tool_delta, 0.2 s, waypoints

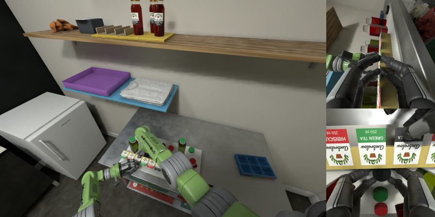R -113 804 434, 0 100 0, -95 0 32, 31, tips 18 -21 147, 18 26 147, -18 24 147, -18 -18 147. L -174 771 350, 93 10 36, -5 99 -15, 0, tips 18 6 146, 18 -6 146, -18 -7 146, -18 7 146. Base. Camera 831, 0 65 76, 100 0 0

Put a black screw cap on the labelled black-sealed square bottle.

R500499501501500500483t500506498i500489497m500490497r500509497 L500500500500500500500t500498499i500504499m500504498r500496499 B500500500
